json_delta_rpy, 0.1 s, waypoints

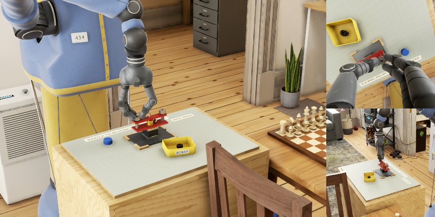R 705 -52 122, 0 -1 -100, -47 -88 0, 9, tips 0 -16 176, 15 17 178, -15 15 177. Camera 2249 -754 894, -81 42 -41, 47 88 -1

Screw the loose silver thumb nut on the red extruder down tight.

{"arm": {"position": {"x": 0.0, "y": -1.0, "z": -0.1}, "rotation": {"roll": 0.2, "pitch": 0.0, "yaw": -36.2}, "grip": 0.00, "thumb": {"thumb_x": 0.0, "thumb_y": 5.8, "thumb_z": -2.6}, "index": {"index_x": 0.0, "index_y": -4.4, "index_z": -2.0}, "middle": {"middle_x": 0.0, "middle_y": -4.7, "middle_z": -1.7}}}
